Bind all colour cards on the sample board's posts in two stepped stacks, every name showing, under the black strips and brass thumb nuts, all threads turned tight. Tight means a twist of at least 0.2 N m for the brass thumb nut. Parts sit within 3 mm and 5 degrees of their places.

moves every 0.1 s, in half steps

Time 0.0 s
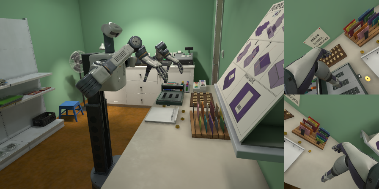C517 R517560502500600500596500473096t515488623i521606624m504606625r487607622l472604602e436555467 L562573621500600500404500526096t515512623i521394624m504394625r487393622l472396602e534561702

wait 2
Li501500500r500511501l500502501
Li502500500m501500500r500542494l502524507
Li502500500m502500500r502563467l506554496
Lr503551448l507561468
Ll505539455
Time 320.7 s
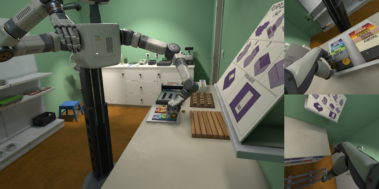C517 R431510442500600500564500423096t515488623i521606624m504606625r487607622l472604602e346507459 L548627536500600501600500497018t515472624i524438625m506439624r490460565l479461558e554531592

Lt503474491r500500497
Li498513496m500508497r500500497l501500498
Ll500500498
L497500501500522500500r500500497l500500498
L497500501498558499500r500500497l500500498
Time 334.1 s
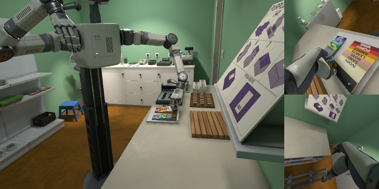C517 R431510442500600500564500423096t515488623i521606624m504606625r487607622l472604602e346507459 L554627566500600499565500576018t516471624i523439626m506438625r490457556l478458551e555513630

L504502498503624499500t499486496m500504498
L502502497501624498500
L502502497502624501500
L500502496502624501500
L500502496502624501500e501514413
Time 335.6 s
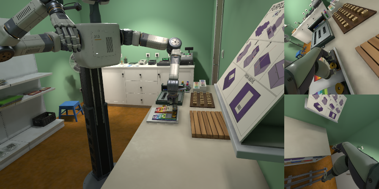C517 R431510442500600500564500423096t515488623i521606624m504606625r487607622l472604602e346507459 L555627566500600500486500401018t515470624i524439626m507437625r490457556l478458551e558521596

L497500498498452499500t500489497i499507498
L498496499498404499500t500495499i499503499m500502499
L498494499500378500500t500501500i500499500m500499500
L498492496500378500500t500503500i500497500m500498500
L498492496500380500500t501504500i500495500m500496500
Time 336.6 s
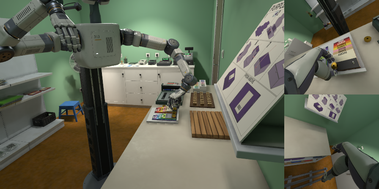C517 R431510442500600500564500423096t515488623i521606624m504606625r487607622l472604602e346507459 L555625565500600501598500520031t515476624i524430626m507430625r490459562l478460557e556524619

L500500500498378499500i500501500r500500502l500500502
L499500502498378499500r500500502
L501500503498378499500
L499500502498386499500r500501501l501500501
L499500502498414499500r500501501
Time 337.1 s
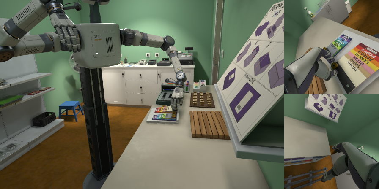C517 R431510442500600500564500423096t515488623i521606624m504606625r487607622l472604602e346507459 L555625566499600501533499594031t515476624i524430626m507430625r490459565l479460559e551518639

L497500501498444499500
L498500499498464499500r500500501l500501501
L498500499498468499500r500500501
L498500499500468500500
L497500498500468500500
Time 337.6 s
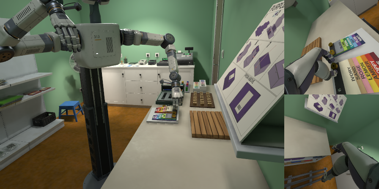C517 R431510442500600500564500423096t515488623i521606624m504606625r487607622l472604602e346507459 L555625565499600500500500600031t515476624i524430626m507430625r490460566l479461560e551514640

L499498497500468500500e523466457
L502500501500464500500
L501502506501458498500
L501502503501454498500
L499502502502452501500e498510503
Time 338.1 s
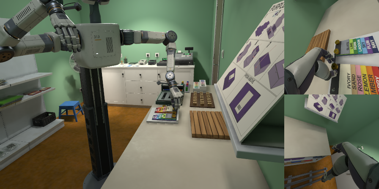C517 R431510442500600500564500423096t515488623i521606624m504606625r487607622l472604602e346507459 L555625565500600500464500593031t515476624i524430626m507430625r490460566l479461560e555508634

L499502502502452501500e495520508
L499500502500432500500e494528510
L500500500500404500500e492550502
L499500502500384500500
L499502502500380500500
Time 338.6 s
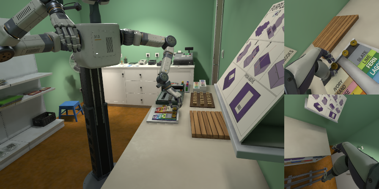C517 R431510442500600500564500423096t515488623i521606624m504606625r487607622l472604602e346507459 L555625566499600499410500543031t515476624i524430626m507430625r490460566l479461560e553517634

L499500497501380498500
L499502497501380498500
L499504497501378498500e505546422
L499508497500378500500
L502508497500378500500
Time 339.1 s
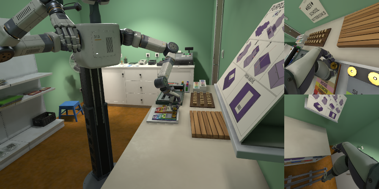C517 R431510442500600500564500423096t515488623i521606624m504606625r487607622l472604602e346507459 L554626566500600499419499442031t515476624i524430626m507430625r490460566l479461560e555530616

L501508498500382500500e492536450
L499504497501412498500
L500502496503458499500
hold
hold
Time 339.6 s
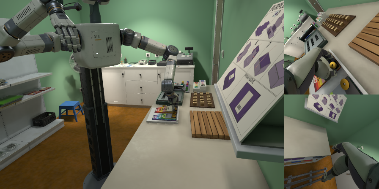C517 R431510442500600500564500423096t515488623i521606624m504606625r487607622l472604602e346507459 L554627566500600501457501410031t515476624i524430626m507430625r490460566l479461560e553535609

hold
hold
L502500501
hold
L502500501
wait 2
Lt500498500i500504500m500502500
Lt500495500i500506500m500505500
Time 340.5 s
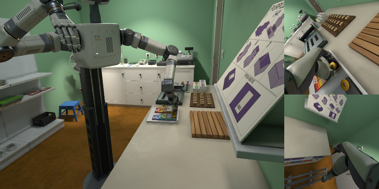C517 R431510442500600500564500423096t515488623i521606624m504606625r487607622l472604602e346507459 L555627566500600500456501410028t515475624i524432626m507431625r490460566l479461560e554535609

Li500506500
Lt500495500i500504500m500505500
Lt500499500m499500500
Lt500495499i500503499m499501499r500500499l500500499
Lt500491497i499505498m499503498r500500497l501500497
L500500500498534499500t500494498i499503499m500502499
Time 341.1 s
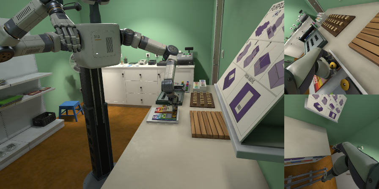C517 R431510442500600500564500423096t515488623i521606624m504606625r487607622l472604602e346507459 L555627566500600500455500411019t515471624i524438625m506436624r490460564l479461558e554535609

L502500501500580500500t500493499i499504499m500503500r500500497l501499497
L502500501500610500500t500492499i500505499r500500497l501499497e508468539
L501500503500618500500t501490498m500504499r500500497
L501500503499620502500t501488497i500505499r500500497l500500498
L502500501500622500500r500500497l500500498e501454569
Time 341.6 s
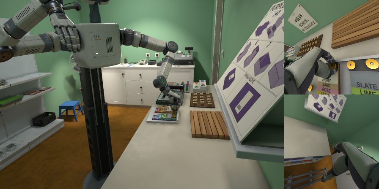C517 R431510442500600500564500423096t515488623i521606624m504606625r487607622l472604602e346507459 L555627566499600500401499487018t516471625i524439625m506437625r490460560l479460554e555528620

L502500501498620499500l500500498
L502500501498622499500t499490497r500499498l500499498
L502500501499620502500i499504499
L504500500500622500500t499491497m500502499r499499498
L504500500498620499500l500499499
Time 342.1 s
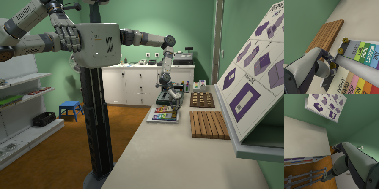C517 R431510442500600500564500423096t515488623i521606624m504606625r487607622l472604602e346507459 L555627566500600500441500580018t516471624i524439626m506437625r490459557l479459552e552517637

L504500500497620501500t499490497r499499499
L506500499499622502500t500488497i499505498m500503499
L506500499500622500500t500487497i499506498m500505499r500498499
L505500496500622500500t500486496m500505498e516510456
L505500496502622501500
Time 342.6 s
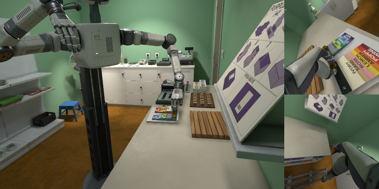C517 R431510442500600500564500423096t515488623i521606624m504606625r487607622l472604602e346507459 L555627566500600500542500591018t516470624i524439625m506438625r490457556l478458551e553514635

L504500498502620501500t499487496
L503500495502622501500
L503500495502620501500
L503500495502622501500
L500500496500622500500
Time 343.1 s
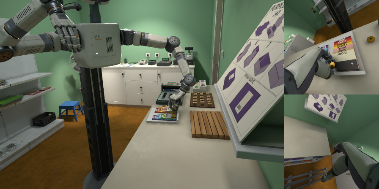C517 R431510442500600500564500423096t515488623i521606624m504606625r487607622l472604602e346507459 L555627566500600500600500507017t516470624i524438625m506437624r490457556l478459551e558519615

L500500496500622500500
L500500496502620501500
L499500494502622501500e496508431
L498500496502620501500e495510456
L498500496501622498500
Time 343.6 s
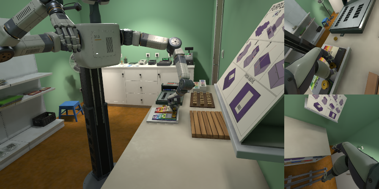C517 R431510441500600500564500423096t515488623i521606624m504606625r487607622l472604602e346507459 L555627566500600500555500417017t516470624i524439625m506437624r490457556l478459551e558521598

L498500499501622498500e497500475
L498500499500620500500e498504492
L497500498500586500500
L497500498500542500500
hold
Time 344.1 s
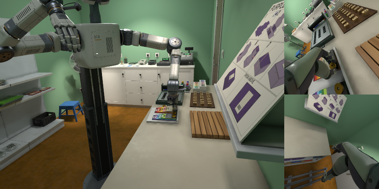C517 R431510442500600500564500423096t515488623i521606624m504606625r487607622l472604602e346507459 L555627566500600500486500401017t516470624i524439625m506437624r490457556l478459551e558521595

hold
hold
L498496499500452500500t499491498i499504499m500503499
L498494499500406500500t500498500i500501500m500501500
L498492499500378500500t500502500i500499500m500499500
L498490499500378500500t501504500i500497500m500497500
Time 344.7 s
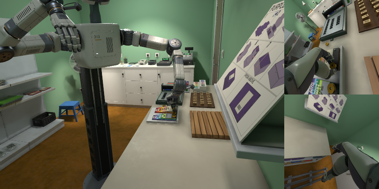C517 R432510442500600500564500423096t515488623i521606624m504606625r487607622l472604602e346507459 L555627566500600500538500408020t515471624i524437626m506435625r490457556l478459551e557523598

L499490497498380499500t501505499i500496499m500496499
L501494498498380499500t500503500
L502496501500380500500i500498500m500499500
L502500501499380502500i500498500r500500501
L502502501499380502500i500497500m500500501r500501502l501502503
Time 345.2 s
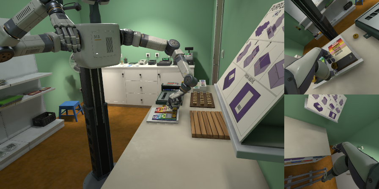C517 R431510441500600500564500423096t515488623i521606624m504606625r487607622l472604602e346507459 L555625565500600501599500489028t516475624i524433625m506432625r490457556l478459551e557525614

L501500503498380499500m500499500r500502506l500502505e489480588
L501500503498380499500m500499500r500501504l500501504
L501500503498378499500i499500500m500499500r500503504l500500502
L499500502498382499500r500502504l501500502
L499500502498386499500
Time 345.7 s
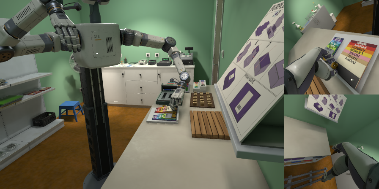C517 R431510442500600500564500423096t515488623i521606624m504606625r487607622l472604602e346507459 L555625565500600501558500581030t515475624i524431625m506431625r490461563l478460556e552519635

L497500501498412499500
L496500502498444499500r500499502l500500502
L498500499498460499500
L498502499500464500500l500500502
L497500498500466500500
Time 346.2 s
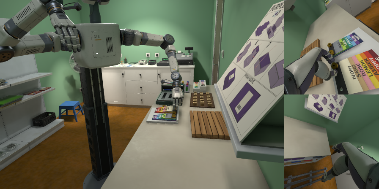C517 R431510442500600500564500423096t515488623i521606624m504606625r487607622l472604602e346507459 L555626566499600500506500600030t515475624i523431625m506431625r490460566l478461559e551515641

L497498498500466500500
L500498500500462500500e519468462
L502500501500452500500e511486476
L501502503500442500500e504500490
L500502504503438499500e499510502
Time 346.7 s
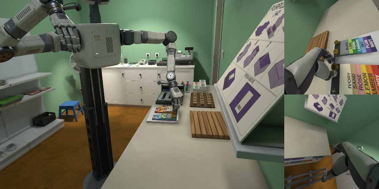C517 R431510442500600500564500423096t515488623i521606624m504606625r487607622l472604602e346507459 L555625565499600499467501595030t515476624i523431625m506431625r490460566l478461559e554509634

L500502504503424499500e495528504
L499502502500402500500e491548506
L499502502500386500500
L499500502502380501500
L499500497501380498500
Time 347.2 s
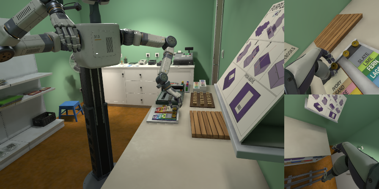C517 R431510442500600500564500423096t515488623i521606624m504606625r487607622l472604602e346507459 L555625566499600499407499536030t515476624i523431625m506431625r490460566l478461559e554519631

L501504498501380498500
L501506498501380498500
L501506498500380500500e499544431
L499506497500378500500
L502506497501378498500
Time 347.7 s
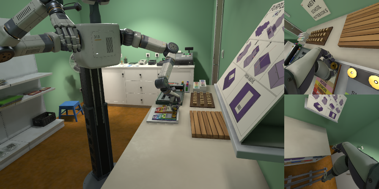C517 R431510442500600500564500423096t515488623i521606624m504606625r487607622l472604602e346507458 L555627566500600499422499437030t515476624i523431625m506431625r490460566l478461559e555531614

L500506496501402498500e493526462
L500504496500450500500
hold
L502500501
hold
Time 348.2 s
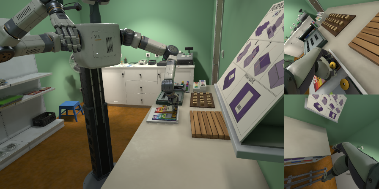C517 R431510442500600500564500423096t515488623i521606624m504606625r487607622l472604602e346507458 L555627566500600500457500410030t515476624i523431625m506431625r490460566l478461559e554535609

hold
hold
Lt500496500i500504500m500504500
L500500500
Lt500496500i500504500m500505500
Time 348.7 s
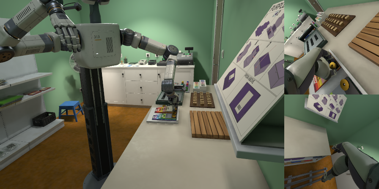C517 R431510442500600500564500423096t515488623i521606624m504606625r487607622l472604602e346507458 L555627566500600500457500410023t515472624i523434625m506434625r490460566l478461559e554535610

Lt500496500i500504500m500504500
Lt500498500i500501500m500501500
Lt500493498i500502499m500503498r500500498l501500499
Lt501488496i499504498m500505497r500500497l501500497
Lt501487496i499505499m500506498
L500500500500526500500i499505499r500500497l501500497
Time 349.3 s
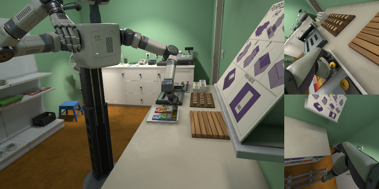C517 R431510442500600500564500423096t515488623i521606624m504606625r487607622l472604602e346507458 L555627566500600500456500410018t516469624i523437625m506436625r490460563l479460557e554535609

L502500501500570500500m499507498r500500497
L502500501500606500500t500488497i500505499l500500498e507472533
L502500501500620500500m500506498r500500497l500500498
L502500501498620499500
L502500501498620499500t499487496r500499497l500499498e502456568
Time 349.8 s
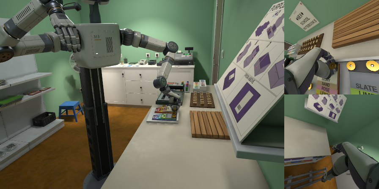C517 R431510442500600500564500423096t515488623i521606624m504606625r487607622l472604602e346507459 L555627566500600500402500483018t516470624i524438625m506437625r490460559l479460554e555528619

L503500502498620499500
L504500500500622500500
L503500499500622500500m500505498r500499498l500499498
L504500500498622499500
L504500500497620501500
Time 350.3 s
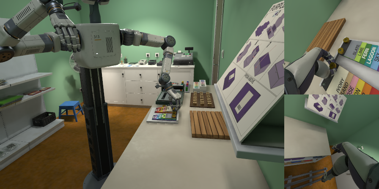C517 R431510442500600500564500423096t515488623i521606624m504606625r487607622l472604602e346507459 L555628566500600500437500578018t516470624i524438625m506437625r490459556l478459551e552518636

L506500499499620502500r499498499
L505500496499620502500
L505500496499620502500e508494484
L504500498500622500500
L504500498500622500500
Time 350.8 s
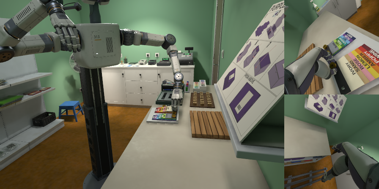C517 R431510442500600500564500423096t515488623i521606624m504606625r487607622l472604602e346507459 L555628566500600500538500593018t516470624i524438625m506437625r490457556l478459551e553515636

L503500495499622502500
L503500495501620503500e522518414
Re496494502 L503500495502620501500
L500500496500620500500
L500500496500622500500
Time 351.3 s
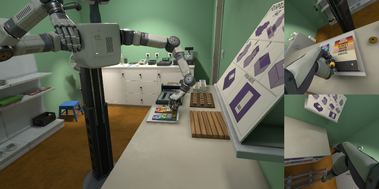C517 R431510442500600500564500423096t515488623i521606624m504606625r487607622l472604602e346506459 L555628566500600499599500512018t516470624i524438625m506437625r490457556l478459551e558519616

L500500496502622501500
L500500496503622499500
L498500496501622498500e498508432
L498500496501622498500
L498500499502622501500e495508463
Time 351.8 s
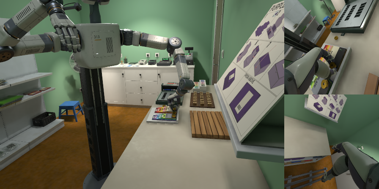C517 R431510441500600500564500423096t515488623i521606624m504606625r487607622l472604602e346507459 L555628566501600500558499419018t516469624i524438625m506437625r490457556l478459551e558521598

L498500499502620501500e496506473
L498500499500620500500e498506489
L498500499501596498500
L498500499501550498500t498488496
hold
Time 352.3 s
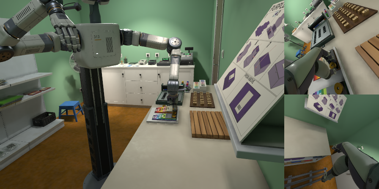C517 R431510442500600500564500423096t515488623i521606624m504606625r487607622l472604602e346506459 L555628566500600500487500401018t516470624i524438625m506437625r490457556l478459551e558521594

hold
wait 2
L497498501
hold
hold
L497496501500454500500t499491498i499504499m500505499
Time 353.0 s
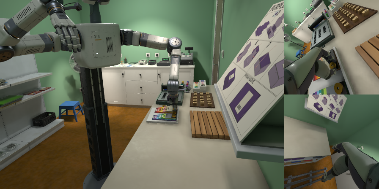C517 R432510442500600500564500423096t515488623i521606624m504606625r487607622l472604602e346506459 L555628566500600500489500401018t516470624i524438625m506436625r490457556l478459551e558521594

L497492501500406500500t500497500i500501500m500502500
L497492501500380500500t500501500i500499500m500499500
L498490499497378501500t500503500i500497500m500497499
L498492499498380499500t500503499i500496499m500496499
L500494500500380500500i500497500
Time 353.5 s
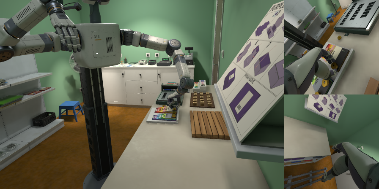C517 R431510442500600500564500423096t515488623i521606624m504606625r487607622l472604602e346506459 L554626565501600501580500440025t515473624i524434625m507433625r490457556l478459551e557524603

L502498501500380500500i500497500
L504500500497380501500
L503500502498380499500t500501500m500499500r500501502l500501501e493486586
L501500503498380499500t500501501i500499500r500502506l500502505
L499500502498380499500t500502501r500502504l500501504
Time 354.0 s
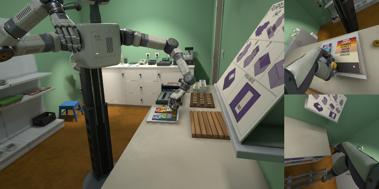C517 R431510442500600500564500423096t515488623i521606624m504606625r487607622l472604602e346507459 L555626565500600501591500541029t515475624i524431625m507431625r490459559l478460554e556523623

L499500502498378499500r500503504l501501506
L500500500498380499500r500501505
L500500500498386499500l501501504
L499500502498412499500r500499503
L497498501498440499500
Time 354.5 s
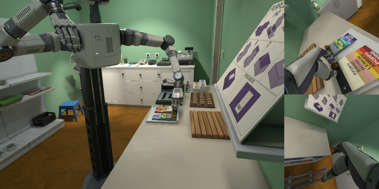C517 R431510442500600500564500423096t515488623i521606624m504606625r487607622l472604602e346507459 L555626566499600501522499598030t515476624i524431625m507431625r490460565l479461559e551517640

L498498499498458499500r500500501
L498500499498462499500
L498502499500462500500
L498500499500460500500e521468459
L501498498500442500500
